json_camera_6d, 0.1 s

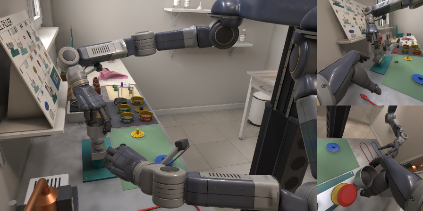R -210 65 852, -5 92 39, 78 28 -56, 84, tips 15 -3 124, 24 96 125, 7 97 125, -10 40 66, -22 39 60. L -81 169 713, -10 40 91, 79 58 -17, 96, tips 15 12 123, 21 -106 124, 4 -106 125, -13 -107 122, -28 -104 102. Base. Camera 619, 5 -91 -40
{"right": {"position": [-0.210, 0.065, 0.852], "rotation": [0.624, -0.281, 0.730, 0.780, 0.281, -0.559], "gripper": 0.084, "thumb": [0.015, -0.003, 0.124], "index": [0.024, 0.096, 0.125], "middle": [0.007, 0.097, 0.125], "ring": [-0.010, 0.040, 0.066], "little": [-0.022, 0.039, 0.060]}, "left": {"position": [-0.081, 0.169, 0.713], "rotation": [0.601, -0.705, 0.378, 0.793, 0.583, -0.174], "gripper": 0.096, "thumb": [0.015, 0.012, 0.123], "index": [0.021, -0.106, 0.124], "middle": [0.004, -0.106, 0.125], "ring": [-0.013, -0.107, 0.122], "little": [-0.028, -0.104, 0.102]}, "base": [0.000, 0.000, 0.000]}

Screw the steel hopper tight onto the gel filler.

{"right": {"position": [-0.210, 0.064, 0.854], "rotation": [0.623, -0.289, 0.727, 0.781, 0.283, -0.556], "gripper": 0.085, "thumb": [0.015, -0.003, 0.124], "index": [0.024, 0.097, 0.125], "middle": [0.006, 0.098, 0.125], "ring": [-0.010, 0.040, 0.066], "little": [-0.021, 0.039, 0.060]}, "left": {"position": [-0.080, 0.168, 0.713], "rotation": [0.601, -0.705, 0.378, 0.793, 0.583, -0.174], "gripper": 0.096, "thumb": [0.015, 0.012, 0.123], "index": [0.021, -0.106, 0.124], "middle": [0.004, -0.106, 0.125], "ring": [-0.012, -0.107, 0.122], "little": [-0.028, -0.104, 0.102]}, "base": [0.000, 0.000, 0.000]}
